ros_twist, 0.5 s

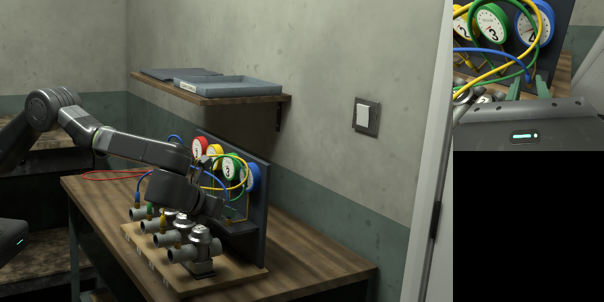R 813 -144 171, 46 77 -45, 86 -52 -1, 30. Base. Camera 954 -1321 648, -12 96 -27, 99 13 5

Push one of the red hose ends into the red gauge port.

twist: {linear: {x: -0.067, y: -0.094, z: 0.087}, angular: {x: -0.25, y: 0.07, z: 0.02}}
gripper: {position: 0.030}
cmd_vel: {linear: {x: 0.000, y: 0.000}, angular: {z: 0.000}}
